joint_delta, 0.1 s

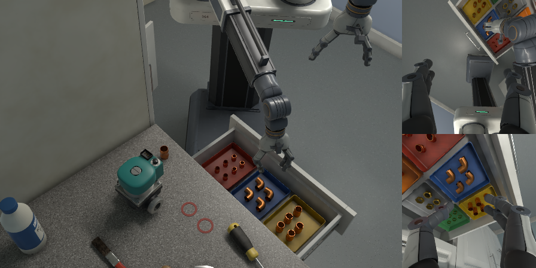R joints -23 77 209 1 -66 -82, 658 88 183, 17 9 -98, -25 97 5, 56, tips 0 -37 145, 12 36 147, -12 36 147. L joints 6 115 115 0 -115 84, 532 224 550, 0 0 -100, 0 -100 0, 126, tips 0 75 145, 12 -74 147, -12 -74 147. Torso joints 673. Camera 1443 -130 1299, -63 -2 -78, -6 100 2

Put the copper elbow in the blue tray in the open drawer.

done
